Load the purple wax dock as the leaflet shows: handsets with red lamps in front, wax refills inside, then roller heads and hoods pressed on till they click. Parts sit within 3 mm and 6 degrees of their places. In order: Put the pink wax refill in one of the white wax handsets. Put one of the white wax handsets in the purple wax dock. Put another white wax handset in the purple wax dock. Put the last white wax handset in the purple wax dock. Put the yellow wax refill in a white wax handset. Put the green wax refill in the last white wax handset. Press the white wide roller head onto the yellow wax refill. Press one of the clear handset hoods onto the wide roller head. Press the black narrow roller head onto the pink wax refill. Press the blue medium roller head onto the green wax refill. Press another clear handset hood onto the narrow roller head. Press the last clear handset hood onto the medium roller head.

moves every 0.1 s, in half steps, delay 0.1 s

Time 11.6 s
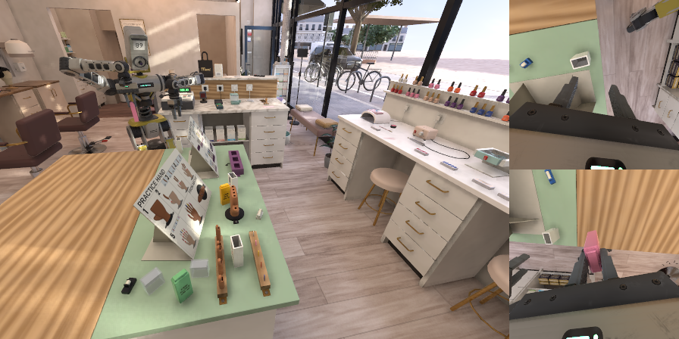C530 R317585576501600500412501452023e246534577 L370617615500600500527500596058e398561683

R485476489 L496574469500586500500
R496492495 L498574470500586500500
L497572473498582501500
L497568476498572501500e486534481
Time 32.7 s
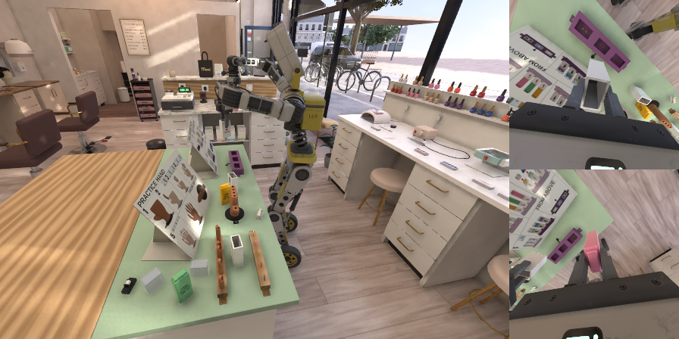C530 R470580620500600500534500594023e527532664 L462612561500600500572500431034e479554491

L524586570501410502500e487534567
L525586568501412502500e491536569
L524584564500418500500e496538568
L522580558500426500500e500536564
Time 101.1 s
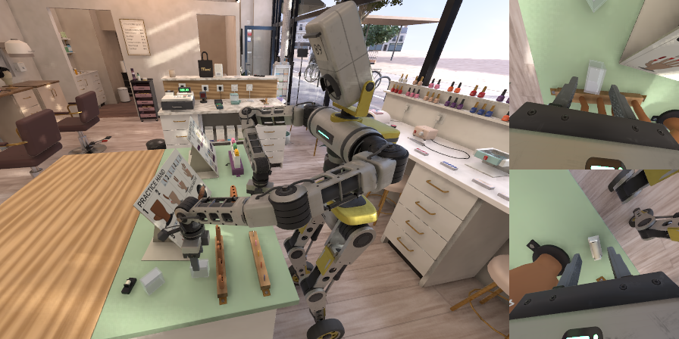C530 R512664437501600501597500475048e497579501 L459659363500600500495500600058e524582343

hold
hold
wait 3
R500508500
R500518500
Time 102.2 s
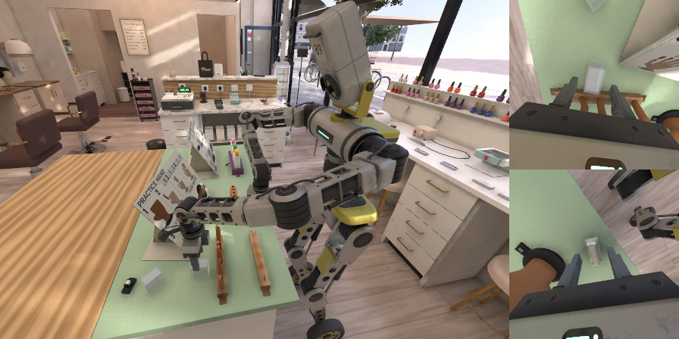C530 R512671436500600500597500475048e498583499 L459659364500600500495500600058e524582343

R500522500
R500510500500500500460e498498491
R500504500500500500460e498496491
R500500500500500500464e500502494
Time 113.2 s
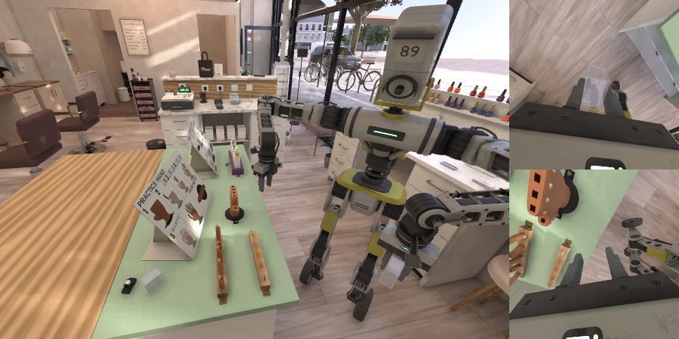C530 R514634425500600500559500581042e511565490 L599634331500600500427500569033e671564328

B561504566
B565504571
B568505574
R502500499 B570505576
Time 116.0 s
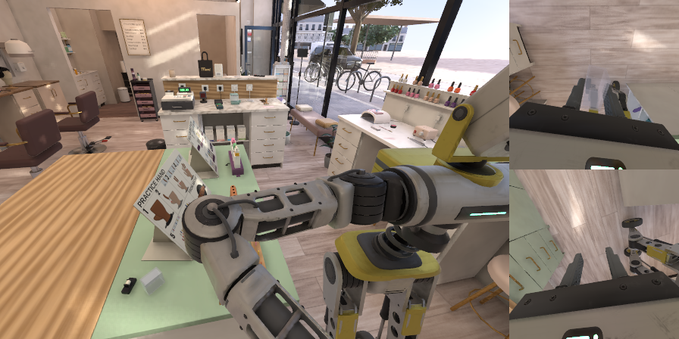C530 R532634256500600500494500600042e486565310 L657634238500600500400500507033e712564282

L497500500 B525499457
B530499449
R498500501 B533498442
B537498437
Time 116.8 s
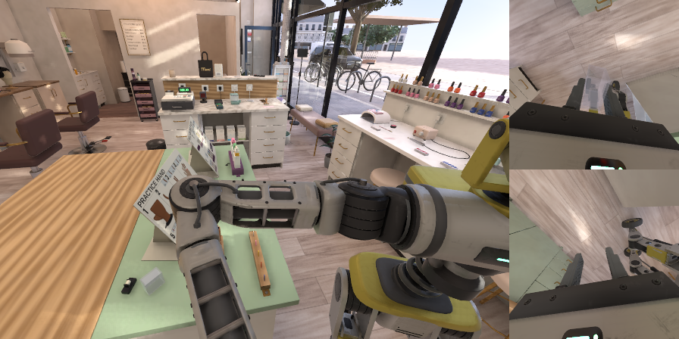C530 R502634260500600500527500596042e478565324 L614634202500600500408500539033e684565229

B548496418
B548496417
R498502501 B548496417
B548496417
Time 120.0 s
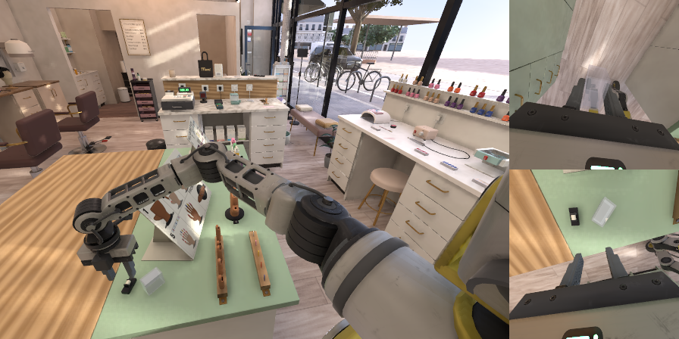C530 R413642339501600500600499510042e478567367 L486634183500600500464500593033e549564151

R443594556501518502500
R465588533501510504500
R482574516500504503500
R493550504
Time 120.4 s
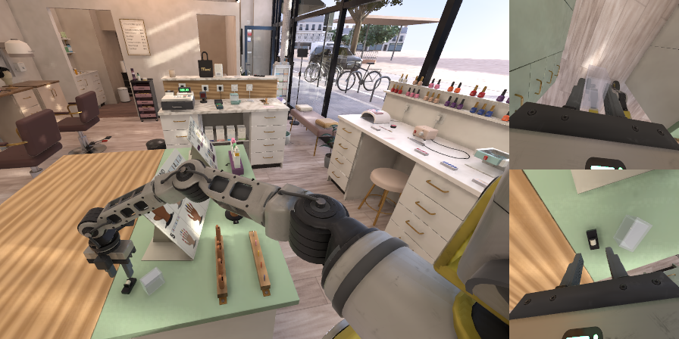C530 R403660350500600500600500499042e469574356 L486634183500600500464500593033e549564151

R497530500501500502500
R499514498
hold
hold
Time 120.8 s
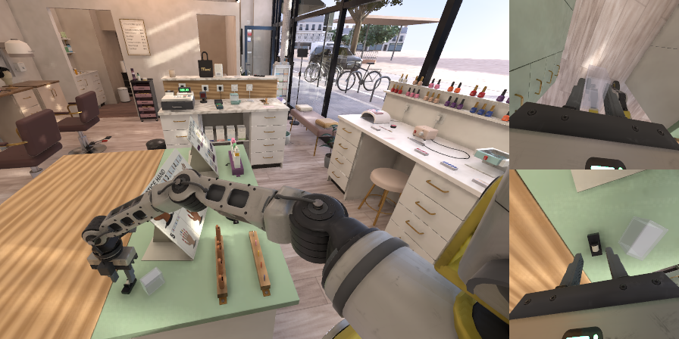C530 R402666350500600500600500498042e467579352 L486634183500600500464500593033e549564151

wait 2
R503508503500504500500
R505518503500506500500
R505530503500506500500
R503536503
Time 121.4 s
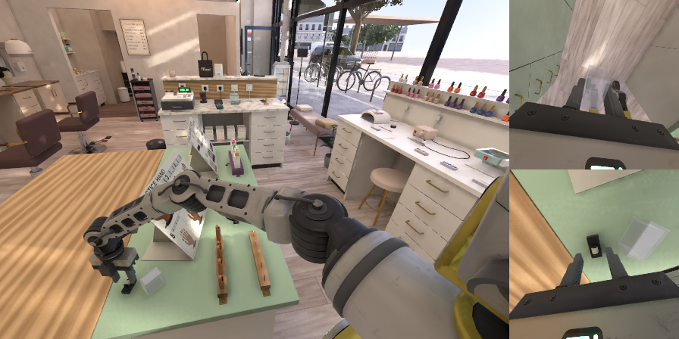C530 R403668351500600500600500496042e467580352 L486634183500600500464500593033e549564151

R501536502
R500530500
R500520500
R500512500500500500460
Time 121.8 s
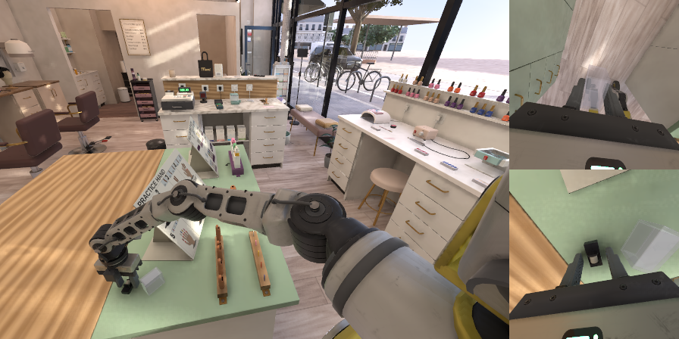C530 R403676351500600500600500495042e466585348 L486634183500600500464500593033e549564151

R499504498500500500460
R500502497500500500473
R500500500
R501498502
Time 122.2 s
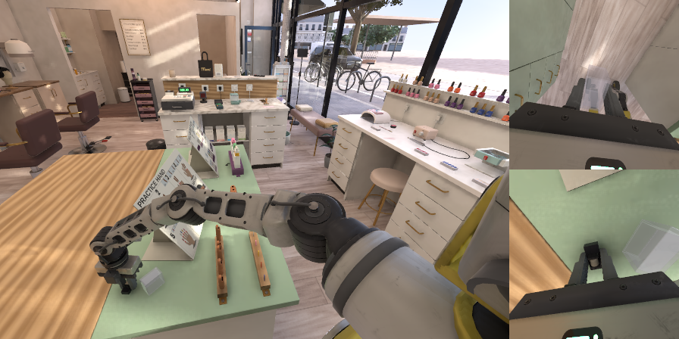C530 R403676351500600500600500495023e466586348 L486634183500600500464500593033e549564151

R501482502
R500460500
R500424500
R502396496
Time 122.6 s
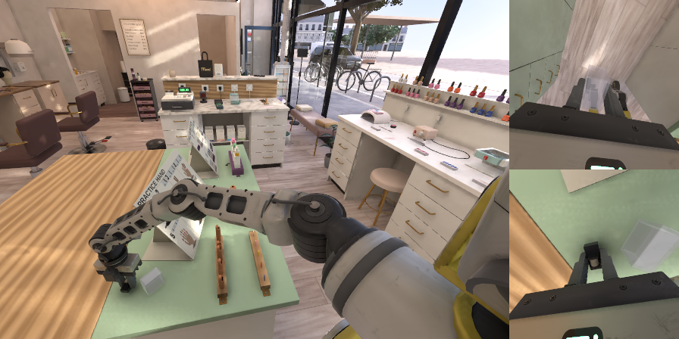C530 R403672351500600500600500495023e467582350 L486634183500600500464500593033e549564151

R511378482e525430550
R522374462
R537384433
R551400407
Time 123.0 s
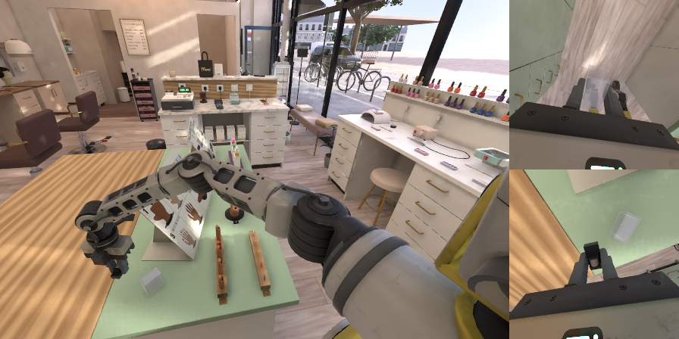C530 R406645345499600500600501494023e474567363 L486634183500600500464500593033e549564151

R561434388
R567466377
R571488371
R569496373e476482470
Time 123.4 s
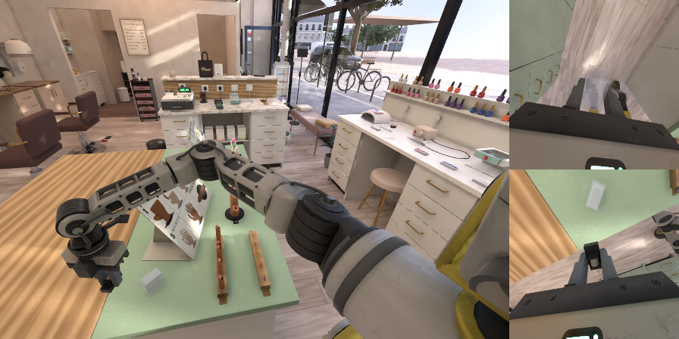C530 R418633325499600500600501494023e476565365 L486634183500600500464500593033e549564152

R564502385
R553502403
R538502432
R524502458
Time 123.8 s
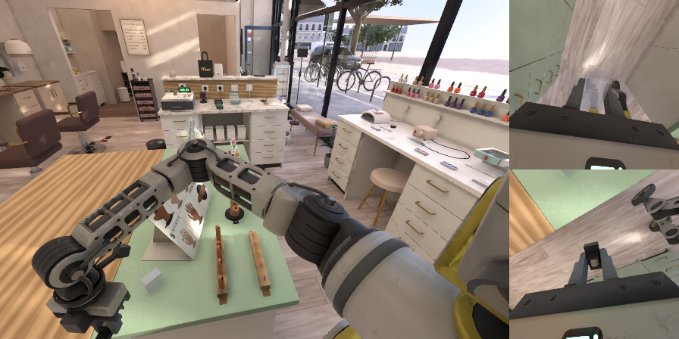C530 R431632301499600501600501494023e471562359 L486634183500600500464500593033e549564151

R510500481
R502500493
hold
hold
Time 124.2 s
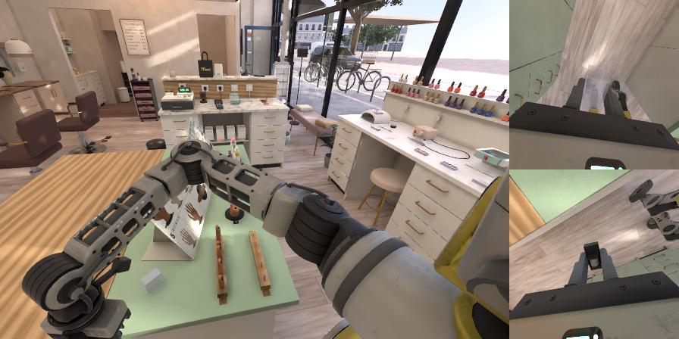C530 R434632295500600500600500494023e469561356 L486634183500600500464500593033e549564151

hold
B496500504
B490500510
B482500518
B475499526
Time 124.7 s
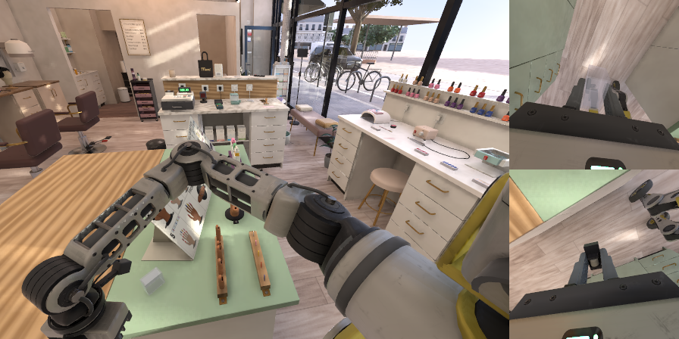C530 R435633294500600500600500496023e469561355 L490634183500600500462500592033e552564152

B468499533
R502500499 L503498500 B462499540
B456498546
B451497552
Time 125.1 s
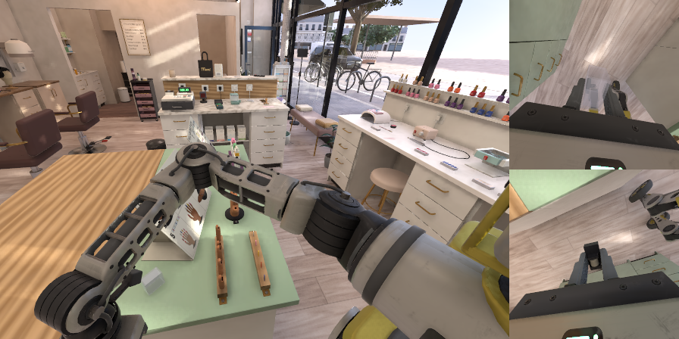C530 R448633286500600500600500509023e474561351 L516634183500600500451500587033e583564161

L500500500 B445497557
B441497562
R502498499 L503500500 B437497566
B434496569
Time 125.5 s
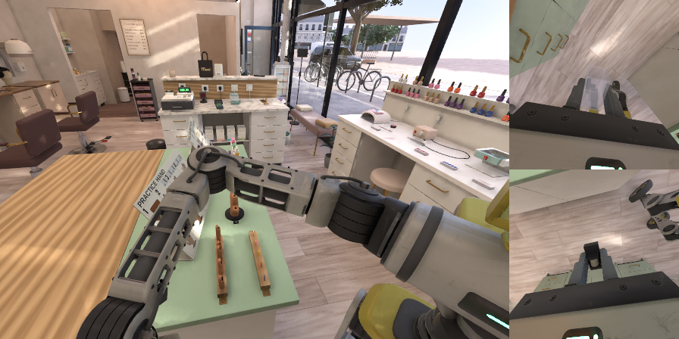C530 R466632279500600500597500524023e480561348 L549634187500600500438500578033e613565173

B430495572
B428495575
B427495576
B427495577
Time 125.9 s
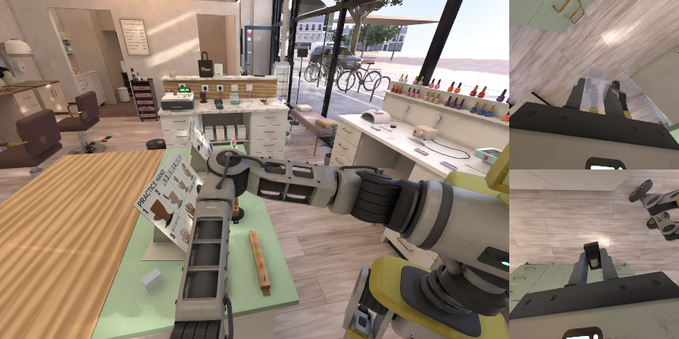C530 R491632274500600500589500545023e490561344 L593634202500600500422500563033e658565202

B427494577
B428495576
B430495573
B432496571
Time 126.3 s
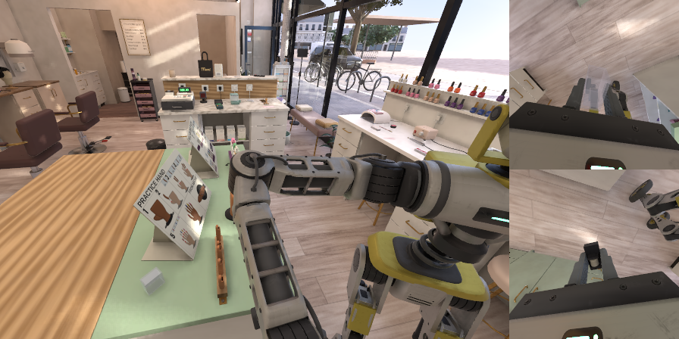C530 R522632275500600500575500566023e504561343 L638634231500600500409500541033e705565253

B435496568
B439496564
B443496560
B448497555
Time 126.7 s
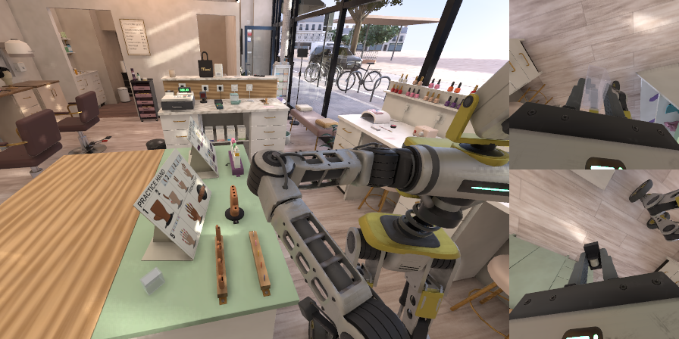C530 R542632280500600500563500578023e511561343 L663634257500600500403500525033e723565285

B453498549
B459499543
L499500498 B465499537
R497502500 B472499529
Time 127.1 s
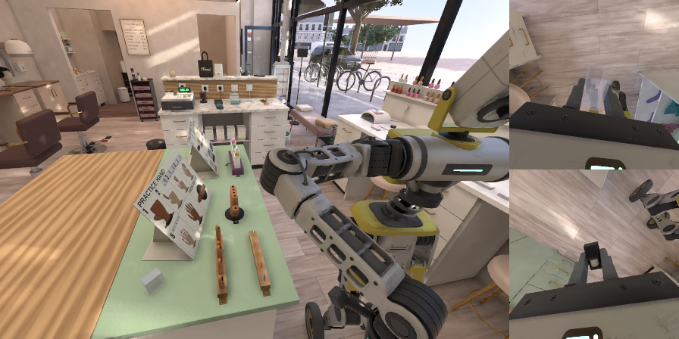C530 R557632286500600500551500586023e519561345 L681634281500600500401500511033e737565319

B479500522
L497500497 B486500515
R500500500
B496500502
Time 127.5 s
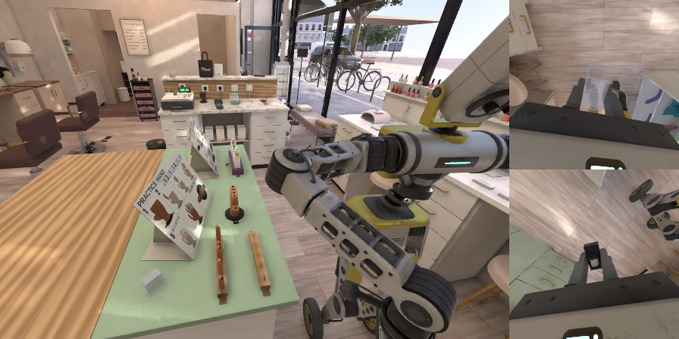C530 R563632290500600500546500589023e522561347 L687634292500600500400500505033e741564336

B493500501
B485500501
B478500502
B470500503
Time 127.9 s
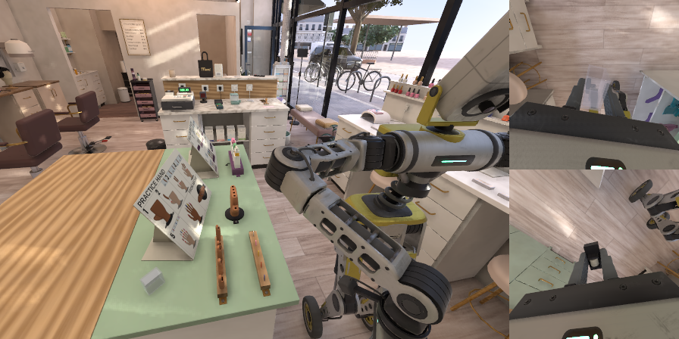C530 R563632294500600500546500589023e522561350 L686634296500600500400500505033e741564340

B464500504
B458500504
B452500504
B447500505
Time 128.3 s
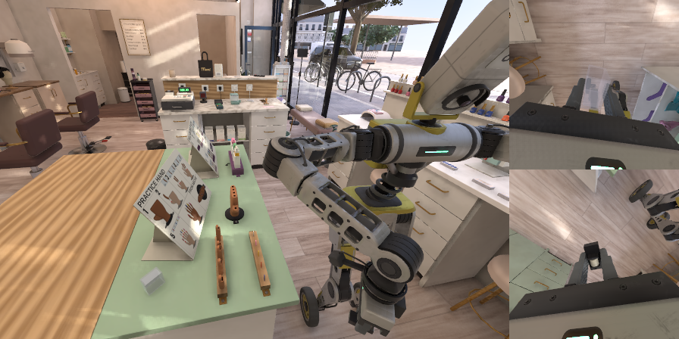C530 R563632312500600500545500589023e521561368 L686634315500600500400500503033e740564361

B442500506
B438499506
B434499506
R498500501 B432500507
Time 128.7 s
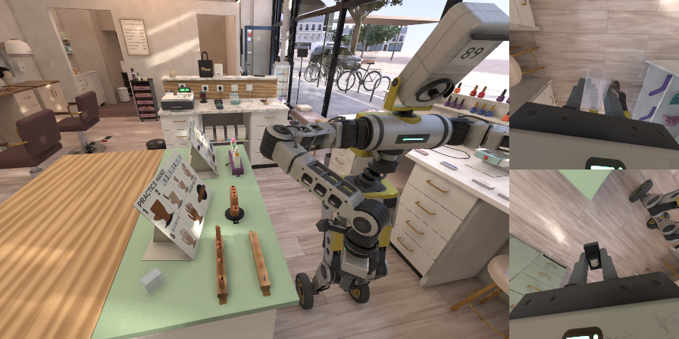C530 R562632333500600500543500590023e519561386 L686634339500600500400500502033e739564381

B429500507
B428500507
B427499507
B427499507
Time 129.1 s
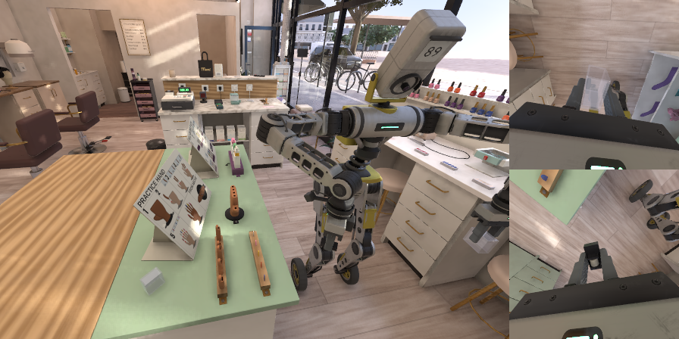C530 R560632366500600500541500591023e516561420 L684634374500600500400500500033e736564422

B427499507
B428500507
B430500507
B432500506
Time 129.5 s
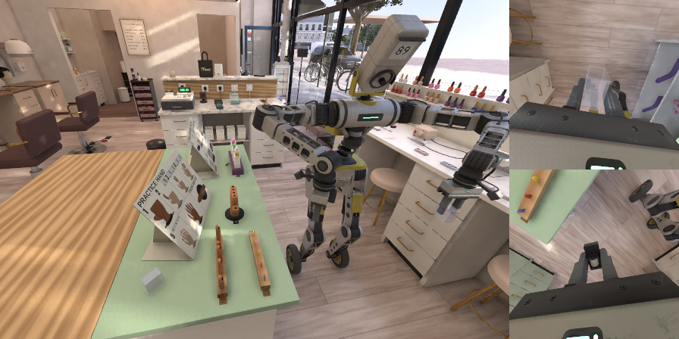C530 R559632392500600500539500592023e514561442 L682634402500600500400500498033e734564447

B436500506
B440499506
B444499506
B449500505
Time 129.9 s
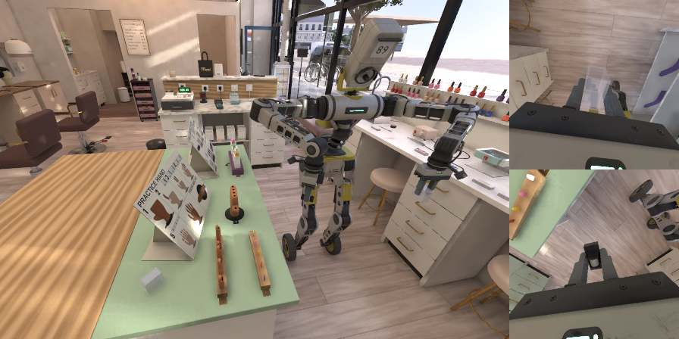C530 R557632417500600500538500593023e511561467 L680634430500600500400500496033e730564476

B455500504
B461500504
B467500503
B473500502
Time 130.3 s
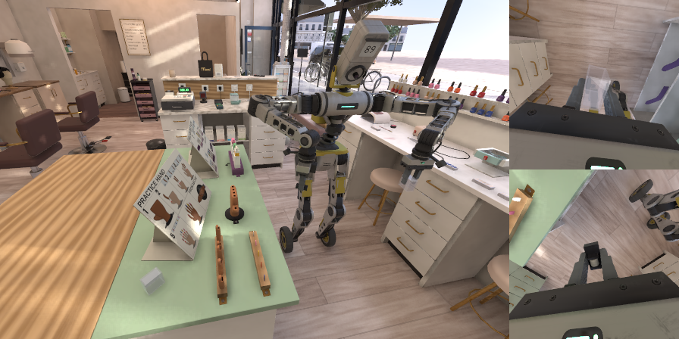C530 R555632436500600500536500593023e508561488 L677634451500600500400500494033e727564501

B480500502
B488500502
B495500501
B495500502
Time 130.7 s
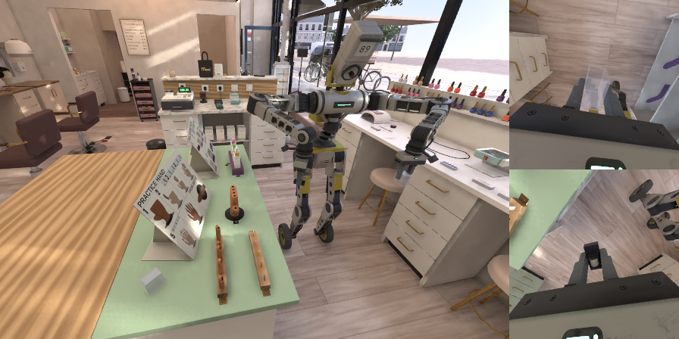C530 R554632442500600500536500593023e507561494 L677634457500600500400500494033e726564507

B489500506
B480500511
B471500516
B462499521
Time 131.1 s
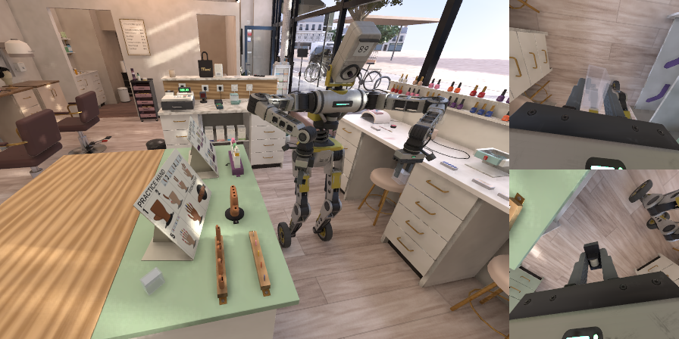C530 R556633446500600500534500594023e507561496 L678634463500600500400500492033e726564513

B455499526
R501498502 B449499529
B443498532
L501500502 B438498535
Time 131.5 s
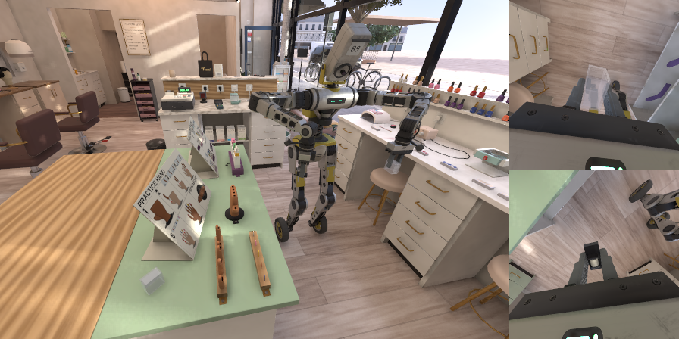C530 R561632460500600500526500596023e509561506 L681634488500600500401500484033e726564539

B434498538
B431497540
B429497541
B429497541
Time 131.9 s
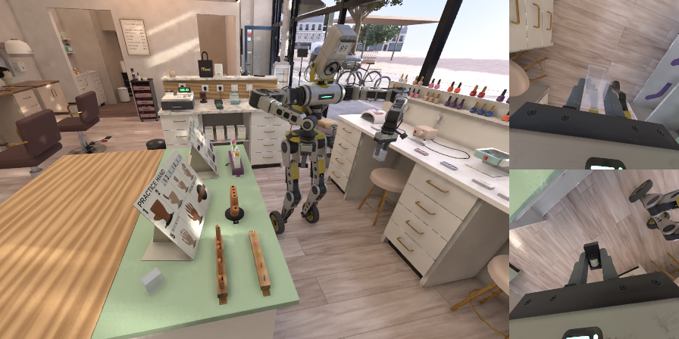C530 R566632486500600500514500599023e509561525 L682634529500600500404500471033e719565589

B429497540
B431497540
B433498539
B437498537
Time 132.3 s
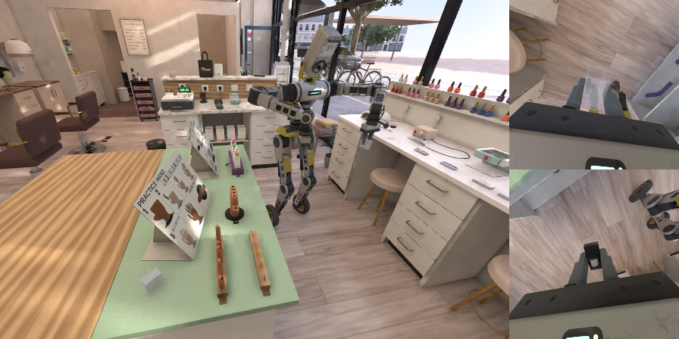C530 R568632506500600500503500600023e507561538 L679634561500600500408500461033e711565620

B441498533
B447499530
B453499527
B460499523
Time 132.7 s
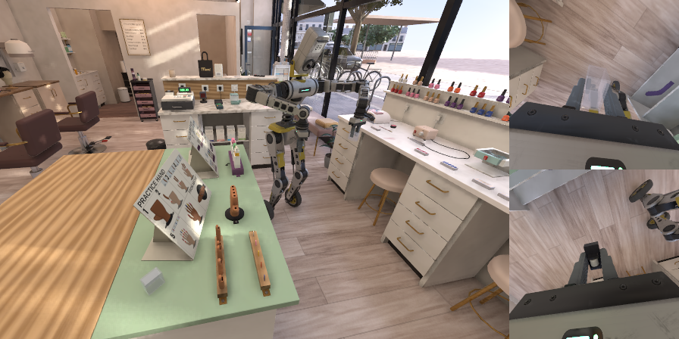C530 R568632528500600500492500600023e503561554 L672634594500600500412500452033e695565661

B468499519
R497502497 L497500497 B476500514
B485500509
B493500504
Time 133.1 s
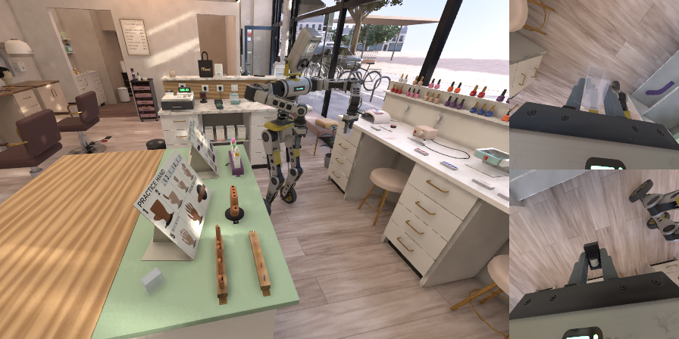C530 R567632536500600500488500599023e501561560 L668634607500600500415500448033e689565675

hold
hold
hold
hold
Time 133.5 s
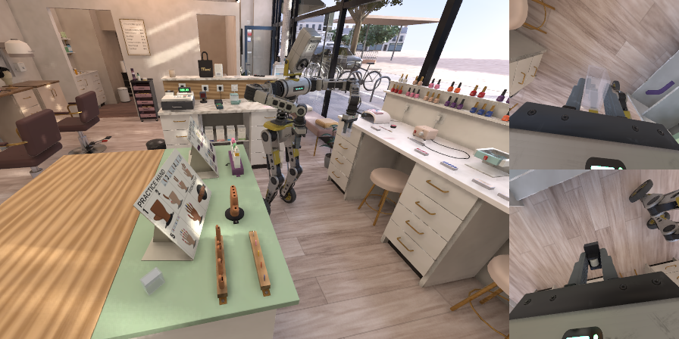C530 R567632536500600500488500599023e501561560 L668634607500600500415500448033e688565675

hold
B497500503
B491500510
B483500518
B475499526
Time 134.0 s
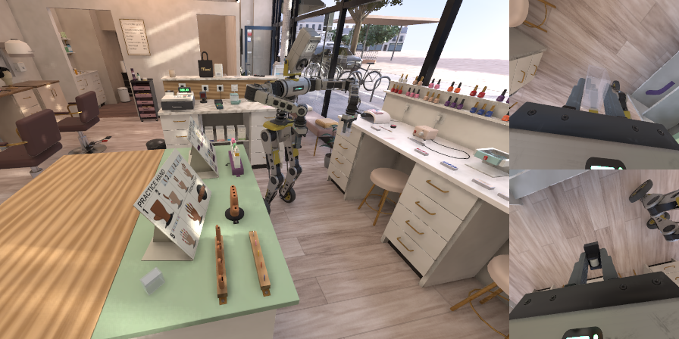C530 R568633538500600500486500599023e502561560 L668634611500600500416500446033e687565678

L500498503 B468499534
R501500502 B462499541
B456498548
R501498502 B450497554
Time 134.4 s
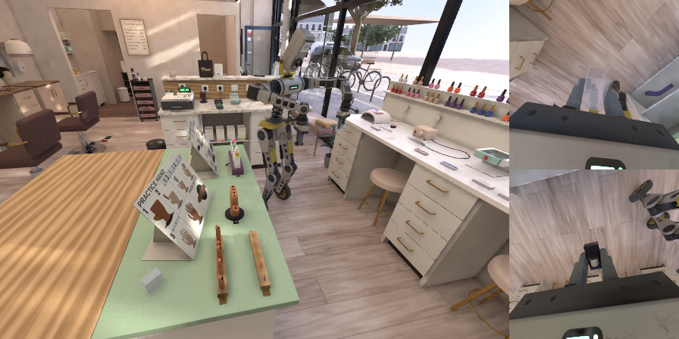C530 R574633552500600500474500596023e505561566 L664634637500600500423500436033e674564707

L498498501 B445497559
B440497564
L500500503 B436496569
R500500500 B433495572
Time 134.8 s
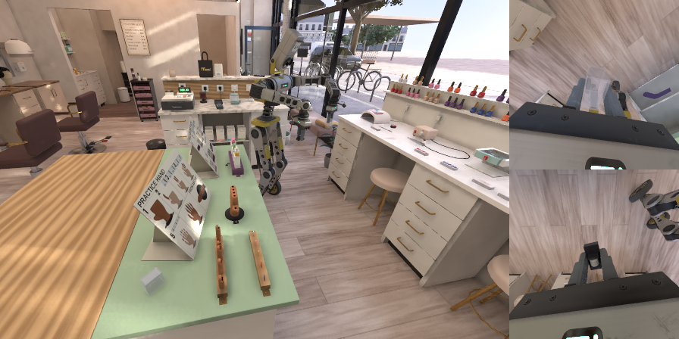C530 R579633570500600500458500591023e508561572 L653634669500600500435500424033e656564735

B431495575
R500500500 B429495577
B427495579
B427495579
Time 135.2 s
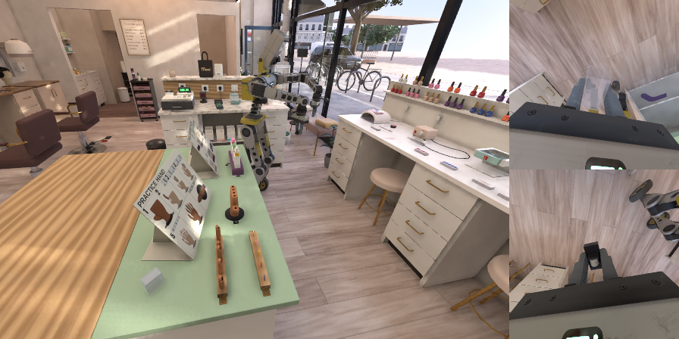C530 R580632601500600500437500577023e511561585 L627634715500600500456500410033e607565783

B428495578
B429495577
B430495575
B433495573
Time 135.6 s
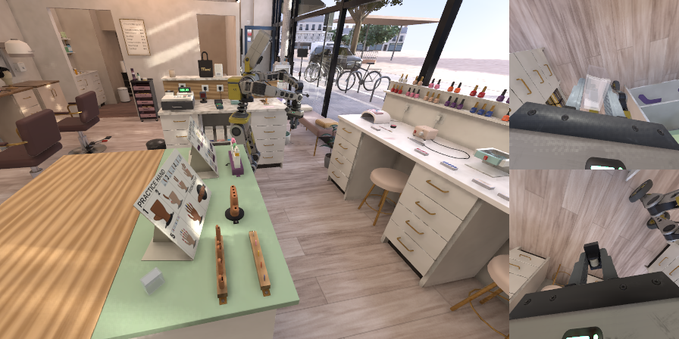C530 R575632624500600500422500563023e511561594 L598634746500600500475500403033e571565805

B436496569
B440496564
B445497559
B450498554
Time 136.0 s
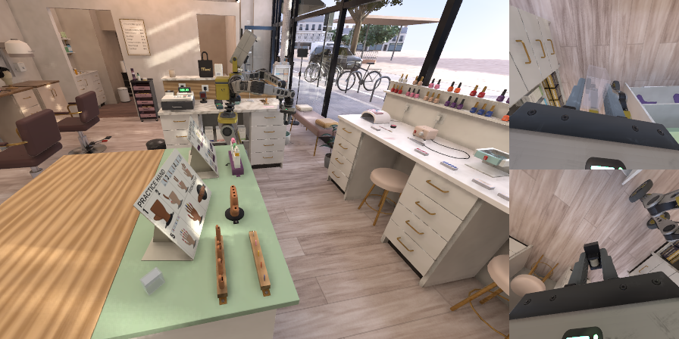C530 R564632648500600500410500544023e508561605 L560634771500600500497500400033e514565825

R500502497 B456498548
B462498541
L503500497 B469499534
B476500526
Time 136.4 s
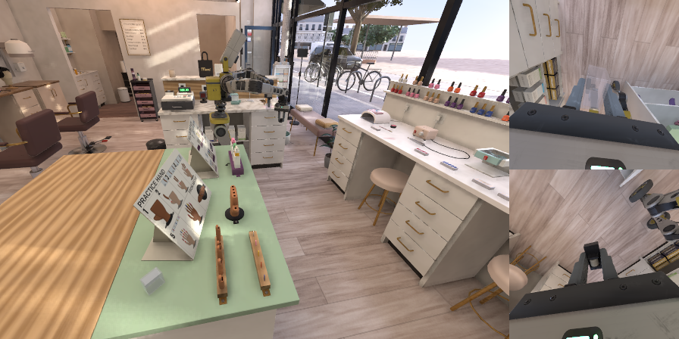C530 R557632659500600500406500534023e506561610 L538634781500600500509500400033e489565829

B483500519
R502500499 B490500511
R500500497 L502500499 B495500503
B491500495
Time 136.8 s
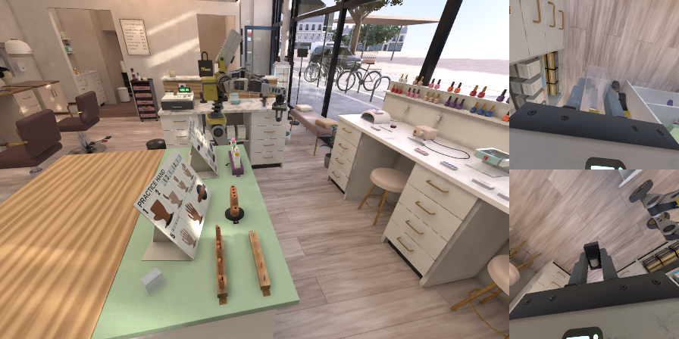C530 R553632663500600500404500529023e505561612 L529634784500600500513500401033e475565830

B480500489
B467501484
B455501480
L499498498 B446501475
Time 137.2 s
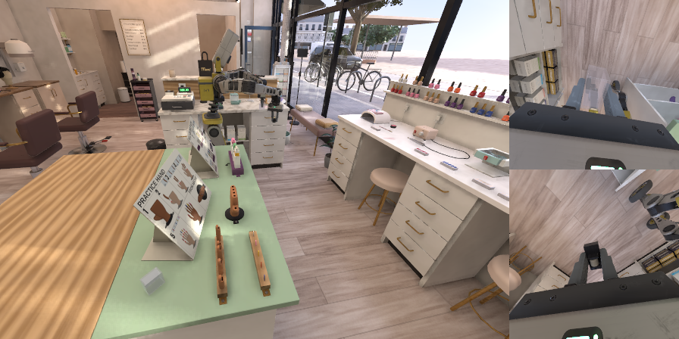C530 R539633655500600500406500533023e488561606 L520634777500600500509500400033e468565825

R499500498 B440501472
B436502469
B434502468
B435502468
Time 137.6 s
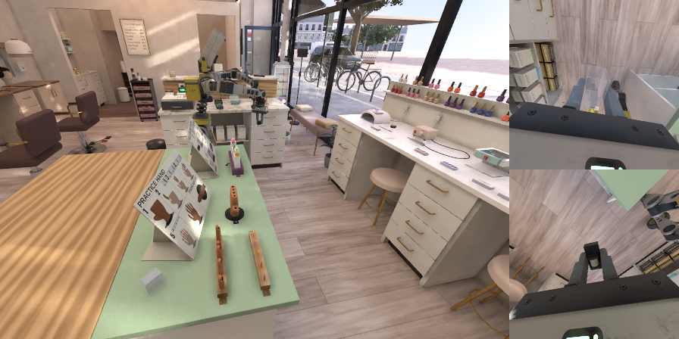C530 R511633641500600500409500540023e461561598 L501634764500600500501500400033e456565817

L500500500 B438502470
R500500500 B444502473
B451501477
B460500481
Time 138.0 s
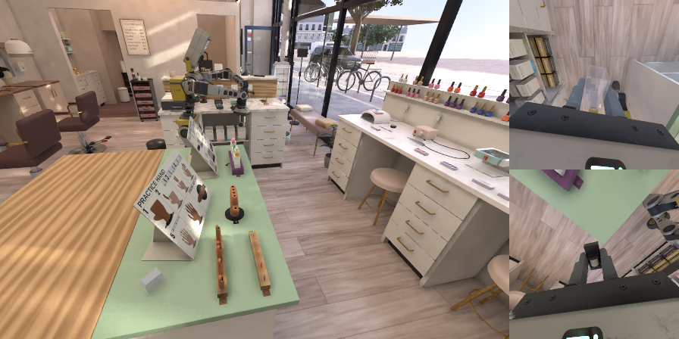C530 R478632628500600500412500548023e424561589 L480634752500600500493500400033e438565809

B471500486
R504502502 L501502502 B484500492
hold
hold
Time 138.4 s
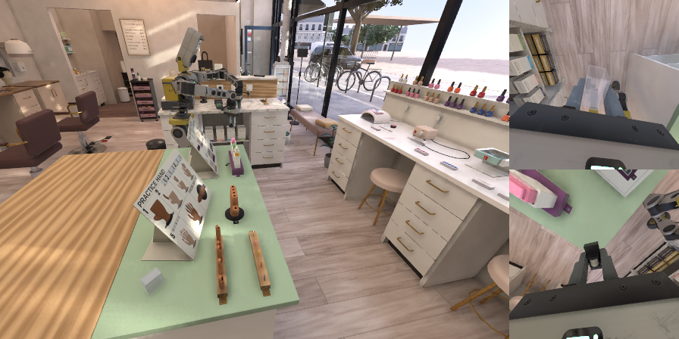C530 R465632624500600500414500551023e405561587 L470634748500600500489500401033e429565805

hold
hold
hold
hold
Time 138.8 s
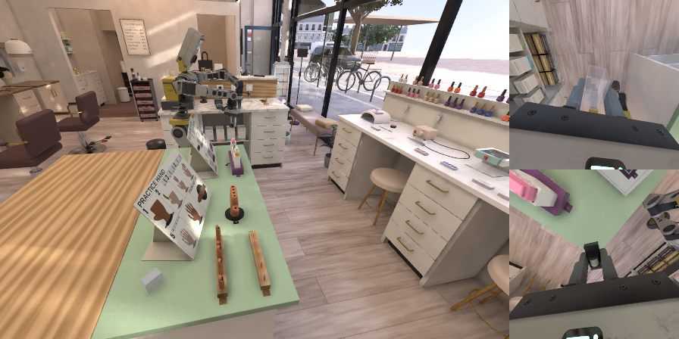C530 R465633624500600500414500551023e406561587 L471634748500600500489500401033e430565805

hold
B501500497
B505500487
B510500472
B516499456
